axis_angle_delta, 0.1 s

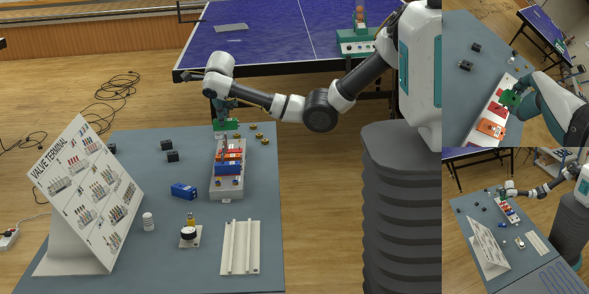R 521 -480 157, 1 0 -100, 0 -100 0, 24, tips 14 27 124, 23 66 126, 5 66 125, -10 43 56, -22 42 51. Base. Camera 376 1376 795, 8 -93 -36, -100 -5 -9

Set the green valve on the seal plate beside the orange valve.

position: -0.2 0.3 -0.2; rotation: 0.14 0.11 -0.98 0.5; gripper: 0.9; thumb: 0.3 3.4 -1.4; index: -0.1 -1.9 -0.6; middle: 0.0 -1.6 -0.7; ring: -0.1 0.0 0.0; little: 0.1 -0.1 0.1
base: 0.0 0.0 0.0
